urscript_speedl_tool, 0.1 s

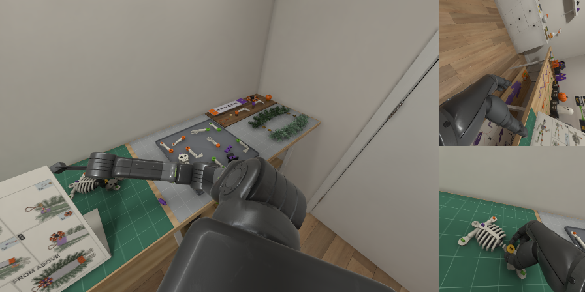R -439 530 379, -33 94 -10, -35 -2 94, 10, tips 15 31 124, 15 66 125, 6 45 64, -10 43 56, -22 42 51. L -592 453 -510, -93 6 35, 26 -57 78, 96, tips 15 12 123, 21 -106 124, 4 -106 125, -13 -107 122, -28 -104 102. Base. Head -69 41. Camera 554, 2 66 75, 100 -2 0

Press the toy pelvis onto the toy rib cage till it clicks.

speedl(in_tool([0.003, -0.004, -0.003, 0.00, 0.00, 0.00]), a=5) # right
rq_move(229) # right
set_thumb([0.000, -0.011, 0.000]) # right
set_index([0.000, 0.000, 0.000]) # right
set_middle([0.000, 0.000, 0.000]) # right
set_ring([0.000, -0.004, 0.012]) # right
set_little([0.000, 0.000, 0.000]) # right
speedl(in_tool([0.000, 0.000, 0.000, 0.00, 0.00, 0.00]), a=5) # left
rq_move(0) # left
set_thumb([0.000, 0.000, 0.000]) # left
set_index([0.000, 0.000, 0.000]) # left
set_middle([0.000, 0.000, 0.000]) # left
set_ring([0.000, 0.000, 0.000]) # left
set_little([0.000, 0.000, 0.000]) # left
set_base([0.000, 0.000, 0.00])
set_head([0.00, 0.00])
